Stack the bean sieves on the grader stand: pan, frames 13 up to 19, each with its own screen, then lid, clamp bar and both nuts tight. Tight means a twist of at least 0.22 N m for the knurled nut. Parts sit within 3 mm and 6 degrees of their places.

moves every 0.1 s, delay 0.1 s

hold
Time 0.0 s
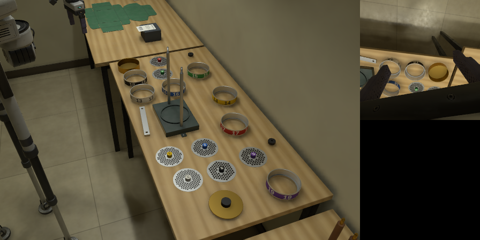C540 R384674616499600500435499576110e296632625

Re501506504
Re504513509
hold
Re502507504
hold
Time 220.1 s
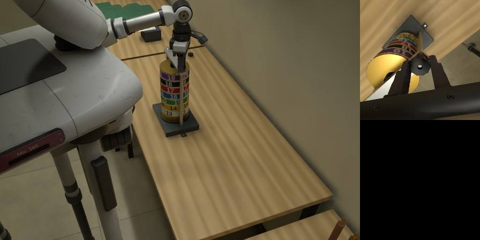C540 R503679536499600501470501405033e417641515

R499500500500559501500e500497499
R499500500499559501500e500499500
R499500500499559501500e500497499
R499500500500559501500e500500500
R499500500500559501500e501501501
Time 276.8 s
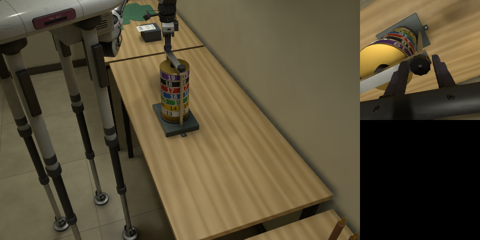C540 R488679577500600501479499598042e440632653

R500500501500441499500e499500500
R500500500500441500500e498499501
R500500500499441500500e500501500
R500500500500441500500e501502501
R500500500500441500500e500501501
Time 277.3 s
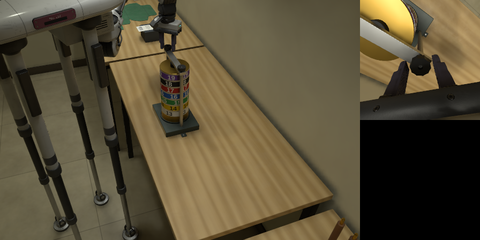C540 R488680577500600501405499531042e439631652

R500500500500441499500e501502501
R500500500500441499500e499499500
R499500500500441500500e500500500
R499500500500441500500e499499499
R500500499500441500500e500501501
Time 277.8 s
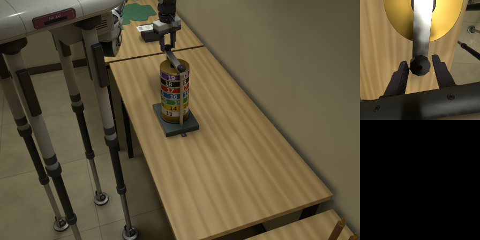C540 R488680577500600501426500433042e439631653

R500500499500441499500e501502501
R500500500500441500500e501500500
R500500500500441500500e501501501
R501500500500441500500e499497499
R500500499500443499500e497497499
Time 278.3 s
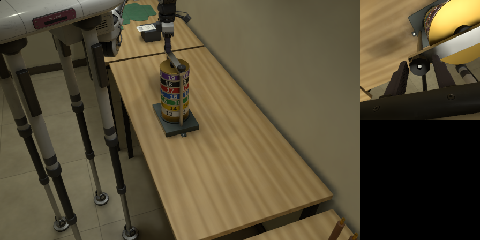C540 R488680577499600501521501402042e440632653

R500500500500451499500e499499499
R500500500500463500460e501502501
R500500500500486500460
R500500500500509500460
R500500500500533500500
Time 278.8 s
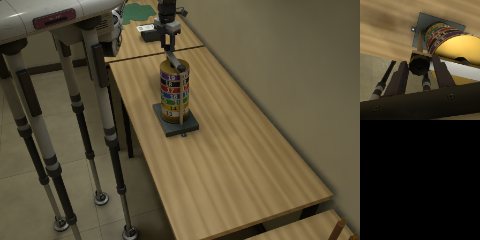C540 R488680577500600501572501431036e440632652

R501500500500549500467
R501500501500558500500e517524505
R501500500500560501500e506509503
R501500500500560501500e499498500
R501500500500559500500e499498499
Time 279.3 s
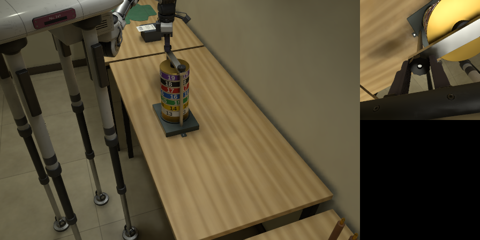C540 R487680577500600501491501400032e446641655

R501501500500559500500e502503500
R501501500500560500500e501501500
R501501500500560500500e501500499
R501501500500560500500e500499499
R501501500500559500500e499497498
